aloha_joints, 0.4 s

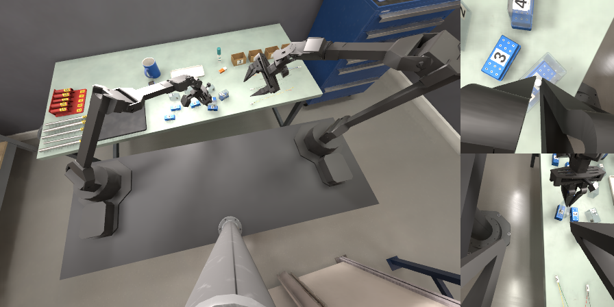R joints 33 -11 127 42 42 76, 314 -194 277, 13 62 -77, 91 23 34, 66. L joints 48 55 59 14 44 147, 455 -22 72, 12 -39 -91, -96 -30 0, 6. Camera -152 -12 779, 35 -7 -93, -21 -98 0
[0.840, 0.966, 1.028, 0.245, 0.773, 2.566, 0.09, 0.582, -0.191, 2.212, 0.732, 0.733, 1.332, 1.00]

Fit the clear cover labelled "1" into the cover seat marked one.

[0.842, 0.974, 1.029, 0.245, 0.770, 2.569, 0.02, 0.582, -0.191, 2.212, 0.732, 0.733, 1.332, 1.00]
